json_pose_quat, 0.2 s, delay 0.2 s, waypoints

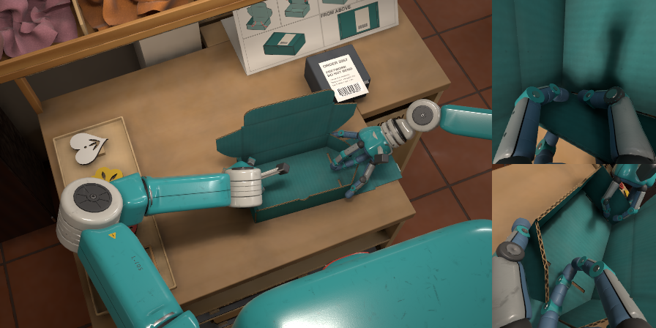R 421 -124 34, 1 85 -52, 100 -2 0, 126, tips 0 -73 123, 5 0 124, 0 75 122, -4 0 123. L 465 83 25, 48 -12 -87, -64 -73 -25, 11, tips 0 15 120, 17 0 120, 0 -9 119, -11 0 120. Base. Camera -56 225 1168, 43 -13 -89, -33 -94 -2
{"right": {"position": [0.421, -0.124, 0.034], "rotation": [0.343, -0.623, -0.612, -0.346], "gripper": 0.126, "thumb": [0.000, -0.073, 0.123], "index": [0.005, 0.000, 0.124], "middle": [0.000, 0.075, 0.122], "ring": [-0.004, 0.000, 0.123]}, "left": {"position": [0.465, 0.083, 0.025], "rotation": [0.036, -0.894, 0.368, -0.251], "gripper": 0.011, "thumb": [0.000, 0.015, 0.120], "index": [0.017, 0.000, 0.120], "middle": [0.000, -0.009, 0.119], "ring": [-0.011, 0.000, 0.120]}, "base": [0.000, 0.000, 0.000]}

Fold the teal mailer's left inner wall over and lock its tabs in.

{"right": {"position": [0.420, -0.123, 0.034], "rotation": [0.344, -0.622, -0.612, -0.346], "gripper": 0.120, "thumb": [0.000, -0.065, 0.125], "index": [-0.005, 0.000, 0.118], "middle": [0.000, 0.064, 0.126], "ring": [0.005, 0.000, 0.118]}, "left": {"position": [0.464, 0.081, 0.019], "rotation": [0.025, -0.897, 0.366, -0.246], "gripper": 0.000, "thumb": [0.000, 0.000, 0.111], "index": [-0.006, 0.000, 0.105], "middle": [0.000, 0.013, 0.102], "ring": [0.014, 0.000, 0.101]}}
